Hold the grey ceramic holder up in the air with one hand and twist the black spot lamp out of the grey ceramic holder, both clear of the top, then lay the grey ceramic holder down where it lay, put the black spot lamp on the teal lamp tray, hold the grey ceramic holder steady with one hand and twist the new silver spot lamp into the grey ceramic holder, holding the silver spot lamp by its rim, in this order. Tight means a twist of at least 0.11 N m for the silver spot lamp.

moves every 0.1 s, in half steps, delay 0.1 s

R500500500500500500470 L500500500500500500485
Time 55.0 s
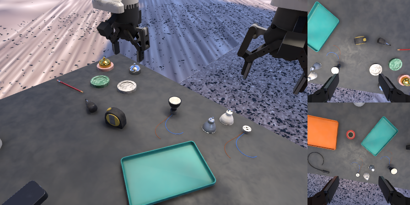C540 R557550331500600500416500555085e568469253 L479567389500600500416500554086e407461373

R497506505499502502500 L502500501498498499500
R494514513497506507500 L506500501496492498500
R490526526491510514500 L513502501494486499500
R486538540489516519500 L517502501492478498500
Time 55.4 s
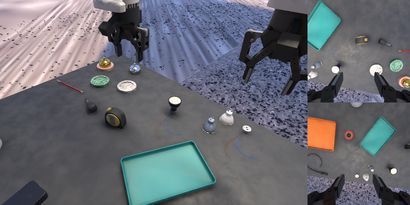C540 R555553334494600497419497558055e571471258 L480567389501600497413502549070e407461374

R481550549487520523500 L523502502489472495500
R478554552485520526500 L526502501487470494500
R477554553485520526500 L525504503486468496500
R479554554485522526500 L525504503486468496500
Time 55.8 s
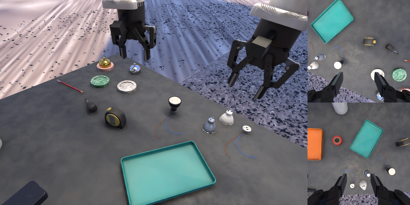C540 R551563343477597489428491569055e578479272 L485567389505599490405508531070e409463376

R478554556485522526500 L527502504487468494500
R479554554485522526500 L526502501486468493500
R478554556485522526500 L526502501485470495500
R480556557485522526500 L527502504486470496500
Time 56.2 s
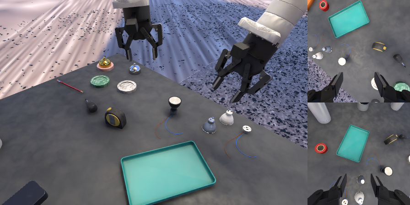C540 R546575356456588483444487582055e586495289 L491568390512598482401513505070e410465379

R479554554485522526500 L527502504487468494500
R479552554485522526500 L527502504487468494500
R478554556486522524500 L525504503487468494500
R478554556486522524500 L526502501487468494500
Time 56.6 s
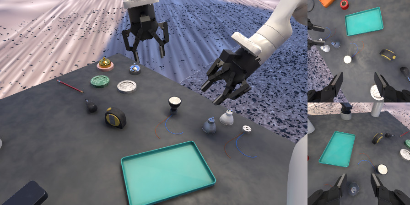C540 R542587368437575482461489591055e590514303 L497568391521595476403516480070e411466382

R481552555485524526500 L527502504487468494500
R481554555485524526500 L527502504486470496500
R478554556487522527500 L525502503486470496500
R478552556487522527500 L528500502487468494500
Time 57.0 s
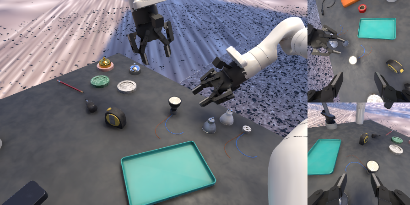C540 R537599380420559486479494598055e590534314 L503569391530592473412516456070e412467384

R479552545488520521500 L525502503487468494500
R474554532493514514500 L523502502487472494500
R474548519496508509500 L519502502491478496500
R478538505 L513502501495484497500
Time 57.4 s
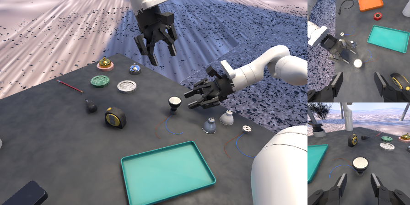C540 R531612389411545492492501600055e586555321 L509569392540587473426513434070e411467384

R487520500 L506500501496492498500
R496508500
hold
hold
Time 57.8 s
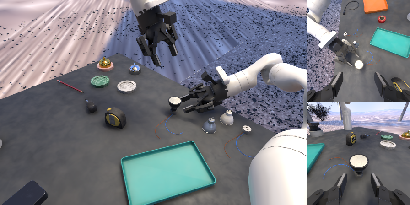C540 R529615389411545493492501600055e586556321 L509569392542587473429513431070e411467384

hold
R492506498500500500489
R483512499
R476520500e504514495
R474520499
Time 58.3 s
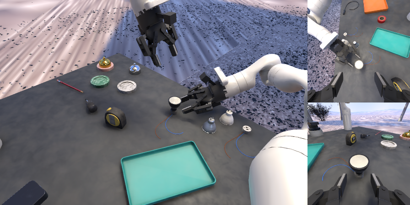C540 R526617389411545493492501600045e586557321 L509570392542587473429513431070e411467384

R477518498
R483512499
R491508500
R494504499
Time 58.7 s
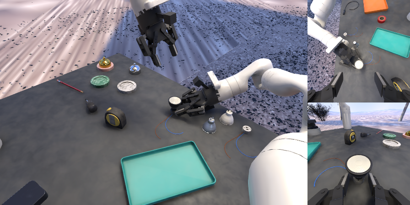C540 R522620389411545493492501600044e586559321 L509570392542587473429513431070e411467384

hold
hold
hold
R500498500503500499475
hold
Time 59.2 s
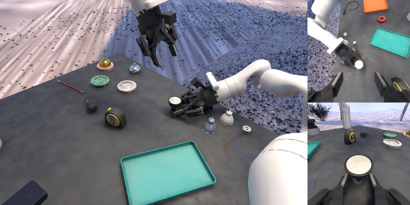C540 R521621389411545493492500600044e587558320 L509570392542587473429513431070e411467384

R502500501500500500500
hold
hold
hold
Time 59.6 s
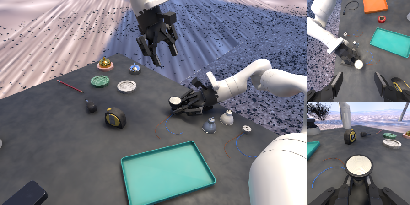C540 R522620389411546493492500600027e587558320 L509570392542587473429513431070e411467384

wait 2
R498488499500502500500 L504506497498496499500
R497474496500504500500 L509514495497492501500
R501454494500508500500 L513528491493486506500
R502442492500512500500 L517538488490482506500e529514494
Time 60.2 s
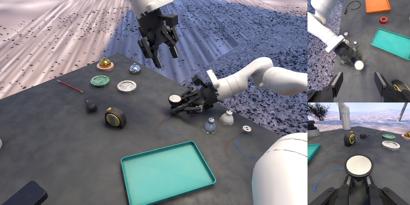C540 R521617388411545495494500600027e588556319 L511572391542587473432511428070e412468384

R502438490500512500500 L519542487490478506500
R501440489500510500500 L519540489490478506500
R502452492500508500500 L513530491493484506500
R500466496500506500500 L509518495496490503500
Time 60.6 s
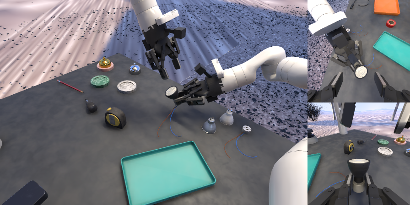C540 R521604386411546502503500600027e594545310 L515581389542587473444501417070e418471384

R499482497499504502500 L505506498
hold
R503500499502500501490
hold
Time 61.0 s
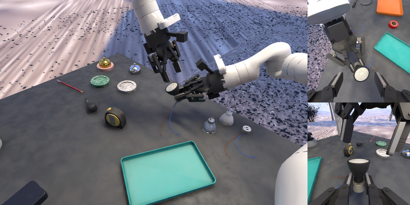C540 R521600386411546504505500600027e595542307 L516582388542587473446500416071e420472384

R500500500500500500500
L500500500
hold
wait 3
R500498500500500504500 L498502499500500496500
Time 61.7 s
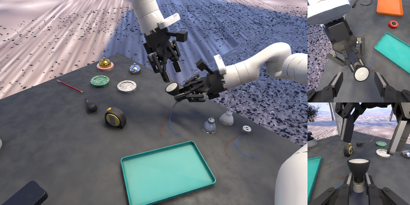C540 R521600386411545505505500600027e596542307 L516582388542587473446500416070e420472383

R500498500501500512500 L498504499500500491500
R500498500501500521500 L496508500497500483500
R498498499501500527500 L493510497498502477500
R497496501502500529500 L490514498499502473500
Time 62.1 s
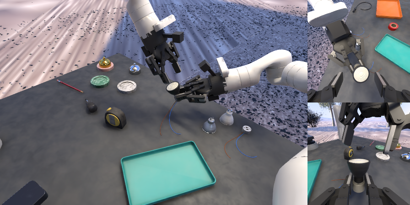C540 R521600386406533505505500600027e596551306 L515584388551581472446506416070e414472389

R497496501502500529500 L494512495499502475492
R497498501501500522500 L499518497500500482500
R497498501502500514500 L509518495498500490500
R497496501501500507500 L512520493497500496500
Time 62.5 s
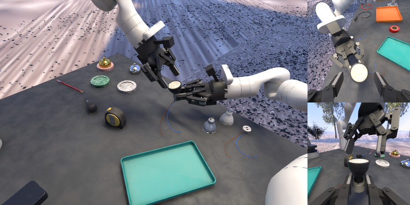C540 R521599386402517505505500600027e596561307 L515587387561574472446513417064e408474398

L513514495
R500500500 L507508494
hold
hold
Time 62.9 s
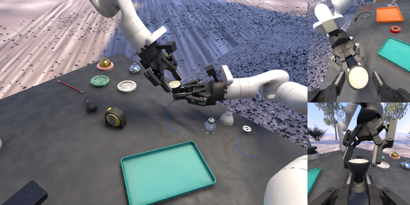C540 R520599386401516505505500600027e596563307 L517589386562573471446513417063e410477401

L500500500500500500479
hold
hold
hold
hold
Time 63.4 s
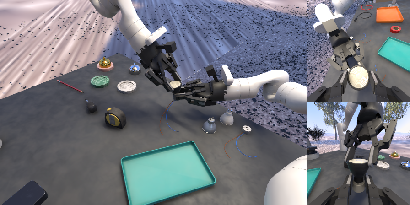C540 R521599386401516505505500600027e596563307 L517589386562573471446513417049e410477401

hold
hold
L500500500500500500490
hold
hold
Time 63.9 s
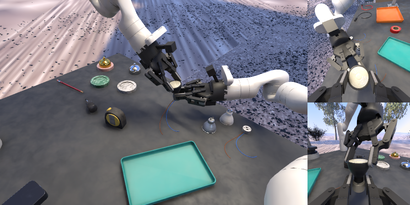C540 R521599386401516505505500600027e596563307 L517589386562573471446513417048e410477401

hold
hold
R500500500500500500517
hold
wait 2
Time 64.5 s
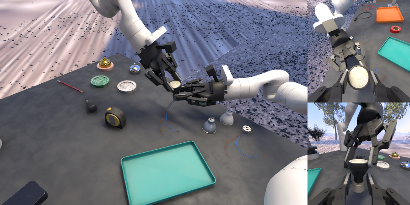C540 R521599386401516505505500600044e596563307 L517589386562573471446513417048e410477401

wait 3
L500500500
R500500500499500497500
R500502500499500493500 L503500499500500504500
R502502501500500487500 L504500500501500512500
R503502499499500478500 L509498500501498521500
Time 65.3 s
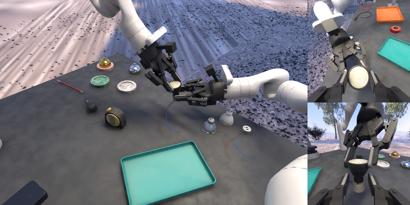C540 R521599386402518505505500600044e596561307 L517590386561574471446512417048e411477400

R503502499498500471500 L509498500501498525500
R503504499497500468500 L510498498501498527500
R503504499498500472500 L507498499502498523500
R502502501500500482500 L504500500503498517500
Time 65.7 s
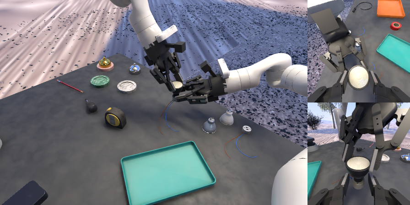C540 R521600386408540505505500600044e596544307 L519589386547584472446502416048e423475386

R503502499500500491500 L502502501
L502500501501500503500
R500498500501500498500
hold
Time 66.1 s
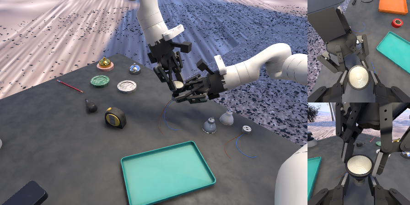C540 R521601386411545505505500600044e596542307 L519589386542587473447500415048e425476384

hold
hold
R500500500500500500475
hold
hold
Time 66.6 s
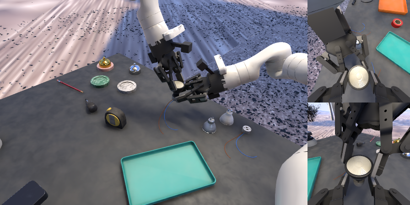C540 R521600386411546505505500600044e596541307 L519589386542587473446500416048e425476383

hold
hold
hold
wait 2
L500500500500492500500
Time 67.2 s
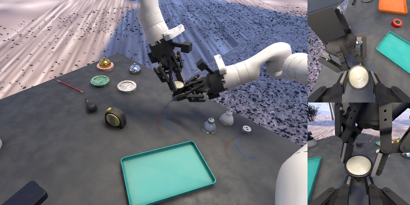C540 R521600386411546505505500600027e596541307 L519589386542587473446500416048e425476383

L500500500500484500500
L500500500500474500500
L499498502500468500500
L500498500500466500500
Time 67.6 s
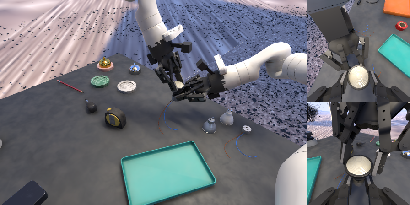C540 R521601386411546504505500600027e595542307 L519589386545587478457499410048e424474381

L500498500500466500500
L500500500500466500500
L500500500502466501500
L500500500502466501500
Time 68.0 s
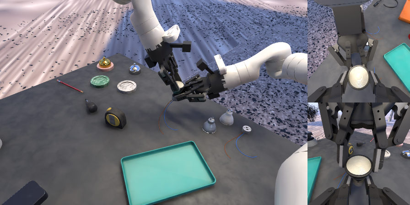C540 R521600386411545504505500600027e595542307 L519589386549587490481499402048e424470372

L500500500500466500500
L500500500500466500500
L500500500502466501500
L500500500502466501500
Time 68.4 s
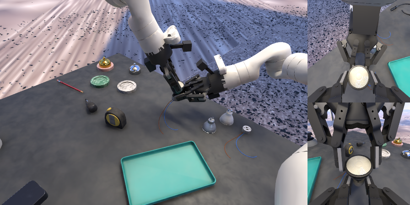C540 R521600386411546504505500600027e595541307 L519589386549587503508499400048e426468360

L500500500500466500500
L500502500500466500500
L500502500502468501500
L500500500502474501500
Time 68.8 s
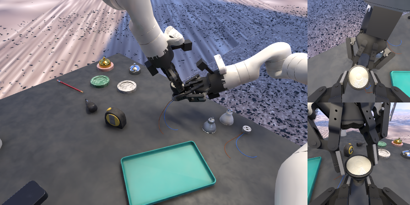C540 R521600386411546504505500600027e595541307 L519589386547587516534499406048e429469345

R500500500 L500500500500480500500
L502500501501490498500
L500498500
L500494500
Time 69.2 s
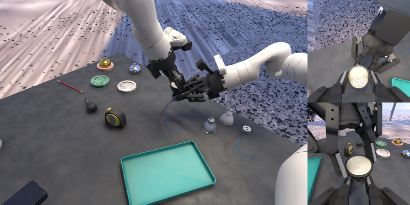C540 R521600386411546505505500600027e596541307 L519589386544587523548500412048e432471335

L500490500
L500486500
L500484500
L501482498
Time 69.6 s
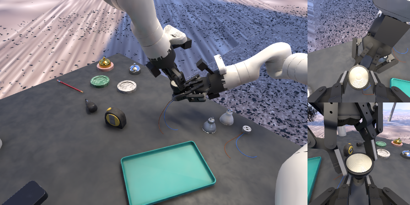C540 R521600386411546505505500600027e596541307 L519587386544587524547500412048e431470334

L501480498
hold
L500496500
hold
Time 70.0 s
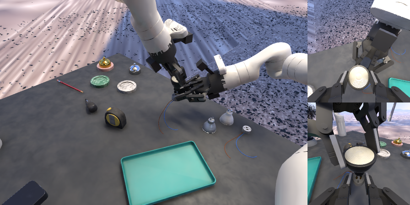C540 R521600386411546505505500600027e596541307 L519584386544587523547500412048e429469334

L500500500
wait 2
R501514503500496500500 L498502495497496501500
R500530504500494500500 L497504488492490503500
R498550508499490502500 L497508479485484504500
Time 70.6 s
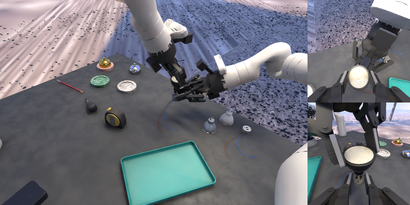C540 R522601386411546504504499600027e595542308 L519584385544587523548499412048e429469333

R501562512500486500500 L495510473480478504500
R499562511498486499500 L495514469478474505500e514512484
R498552508498488499500 L492514465476472504500e514514484
R499534506 L494514466476472504500
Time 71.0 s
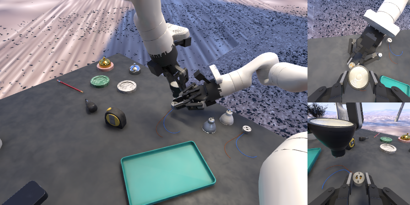C540 R522614388411545496495500600027e590553317 L518586380538591517562489422048e432471331

R499522502 L494512466476474504500
R501516503 L492516465475474506500
R500514500500500500528 L494512466474472503500
R500508500 L492512465476472504500
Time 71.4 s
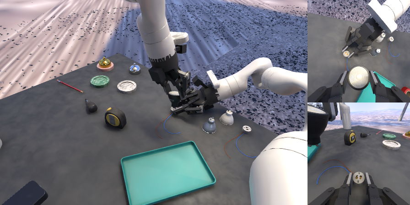C540 R522619389411546493492500600027e587557320 L517589372532594507577478440048e434473329

L492512465476472504500
L495514464475474506500
L494514466476474504500
L494512466474472503500
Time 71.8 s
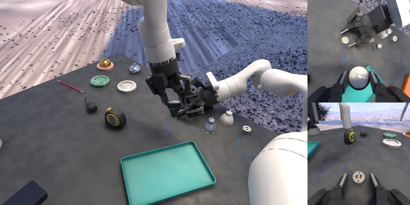C540 R522621389411545493492500600055e586558321 L515592364529596496589472463048e436475330

R502498501 L493512468474472503500
R509494500 L493512468476474504500
R517488501 L493514463476474504500
R526482501 L494512466476472504500
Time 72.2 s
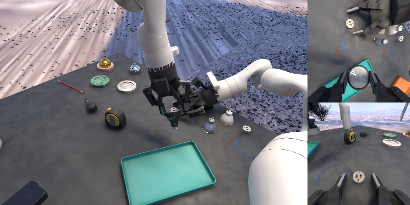C540 R523620389411546493492500600055e587557321 L514595355528594483595470492048e437476333

R528480502 L493512468475472506500
R525484503 L493512463474472503500e506504507
R517488501 L494512466474472503500
R509492500 L494512466476474504500
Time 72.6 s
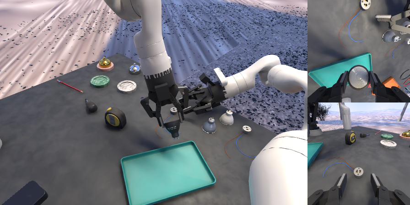C540 R528616390411546493493500600055e586556321 L512598349530591473595473515048e438476334

L493512468476474504500
L493516463476472504500
L496518467476472504500
L494524466474474503500
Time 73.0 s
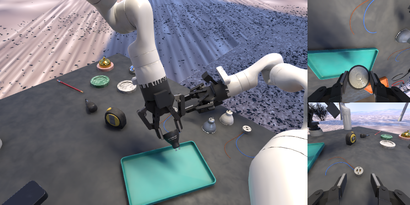C540 R529615390411546493492500600055e586556321 L511601341534586463590481540048e439477336

L493530468474472503500
L494536466476472504500
L496536471479476503500
L494528480484482501500e519520507
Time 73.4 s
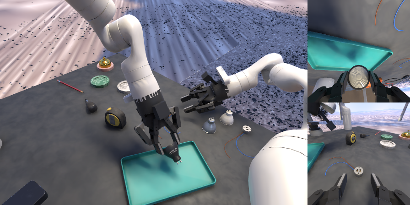C540 R529615390411546493492500600055e586556321 L510608333541579454578495562048e444481341

L497516488491488500500
L499506493496496500500
L499502497
hold
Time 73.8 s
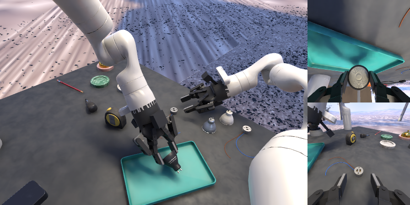C540 R529615390411545493492500600055e586556321 L509611330544576452574500568048e445483341

hold
R504492497502498496515 L500508500
R506482492504494491500 L500514500
R512462488509490482500 L500520500
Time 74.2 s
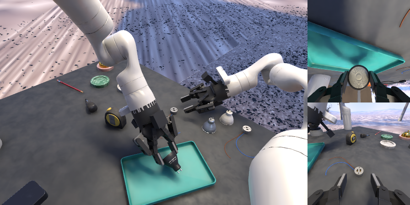C540 R529615389412546493492500600055e586555321 L510612330544576452574500568048e446483341

R517452482510488474500e508420484 L500520500
R521452479512486470500 L498520499
R520464476510484469500 L500514500500498500522
R519476478510484469500 L500510500
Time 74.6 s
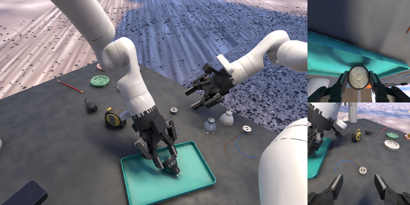C540 R533606385422562489482495598070e588539318 L509616330544576452574500568048e448486341

R521482479513484468500
R522488477513484468500 L500500500
R520490476510484469500
R519494478510484469500
